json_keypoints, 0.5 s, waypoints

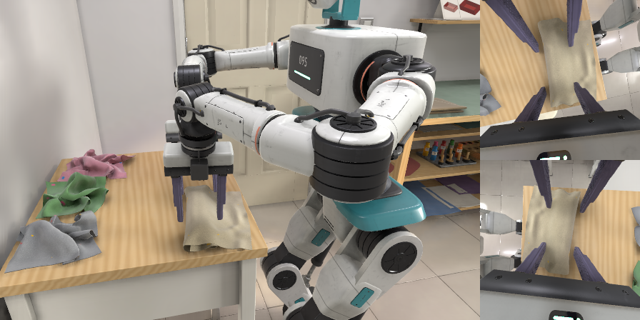R 409 36 856, -1 24 -97, 100 -8 -3, 72. L 418 150 857, 0 -18 -98, -100 8 -2, 72. Base. Camera 470 790 1270, -19 -89 -41, -98 21 0
{"right": {"points": [410.0, 6.7, 972.9, 363.4, 39.5, 857.6, 455.3, 31.8, 855.3]}, "left": {"points": [417.2, 171.2, 974.7, 371.7, 153.8, 855.7, 463.5, 146.2, 857.4]}, "base": [0.0, 0.0, 0.000]}

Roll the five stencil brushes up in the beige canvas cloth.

{"right": {"points": [410.0, 13.4, 943.2, 363.6, 46.2, 827.8, 455.5, 38.5, 825.6]}, "left": {"points": [416.8, 166.3, 945.2, 371.5, 148.8, 826.2, 463.3, 141.3, 828.0]}, "base": [-0.1, 0.0, 0.000]}
